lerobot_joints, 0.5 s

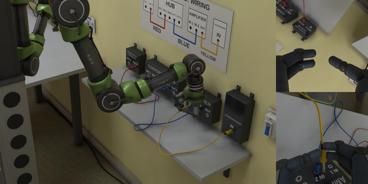R joints 18 13 97 -9 -102 -121, 515 -317 117, -6 47 -88, -19 86 48, 3, tips 0 -9 125, 12 10 129, -12 13 131. L joints 41 -12 142 0 -97 -92, 412 392 257, 72 -22 -66, -23 82 -53, 24, tips 0 22 129, 12 -20 131, -12 -20 131. Torso joints 682. Base. Camera -494 -1432 1070, 50 71 -50, 82 -57 1
{"right_j1.pos": 18.1, "right_j2.pos": 13.0, "right_j3.pos": 96.7, "right_j4.pos": -9.2, "right_j5.pos": -102.1, "right_j6.pos": -121.4, "right_grip.pos": 2, "right_thumb_x.pos": 0.0, "right_thumb_y.pos": -8.6, "right_thumb_z.pos": 124.5, "right_index_x.pos": 11.5, "right_index_y.pos": 9.6, "right_index_z.pos": 129.2, "right_middle_x.pos": -11.5, "right_middle_y.pos": 12.7, "right_middle_z.pos": 131.3, "left_j1.pos": 41.2, "left_j2.pos": -11.8, "left_j3.pos": 141.9, "left_j4.pos": -0.2, "left_j5.pos": -97.4, "left_j6.pos": -91.8, "left_grip.pos": 19, "left_thumb_x.pos": 0.0, "left_thumb_y.pos": 21.5, "left_thumb_z.pos": 129.5, "left_index_x.pos": 11.5, "left_index_y.pos": -19.5, "left_index_z.pos": 130.7, "left_middle_x.pos": -11.5, "left_middle_y.pos": -20.2, "left_middle_z.pos": 130.6, "t1.pos": 682.4, "forward.pos": 0.0, "left.pos": 0.0, "turn_left.pos": 0.0}

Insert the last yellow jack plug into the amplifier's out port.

{"right_j1.pos": 21.9, "right_j2.pos": 20.4, "right_j3.pos": 78.5, "right_j4.pos": -8.3, "right_j5.pos": -94.8, "right_j6.pos": -116.1, "right_grip.pos": 0, "right_thumb_x.pos": 0.0, "right_thumb_y.pos": 9.5, "right_thumb_z.pos": 111.0, "right_index_x.pos": 11.5, "right_index_y.pos": -7.7, "right_index_z.pos": 117.1, "right_middle_x.pos": -11.5, "right_middle_y.pos": -8.9, "right_middle_z.pos": 116.4, "left_j1.pos": 41.3, "left_j2.pos": -11.8, "left_j3.pos": 141.9, "left_j4.pos": -0.1, "left_j5.pos": -97.3, "left_j6.pos": -91.8, "left_grip.pos": 19, "left_thumb_x.pos": 0.0, "left_thumb_y.pos": 21.4, "left_thumb_z.pos": 129.4, "left_index_x.pos": 11.5, "left_index_y.pos": -19.7, "left_index_z.pos": 130.7, "left_middle_x.pos": -11.5, "left_middle_y.pos": -19.6, "left_middle_z.pos": 130.4, "t1.pos": 682.5, "forward.pos": 0.1, "left.pos": 0.0, "turn_left.pos": 0.0}
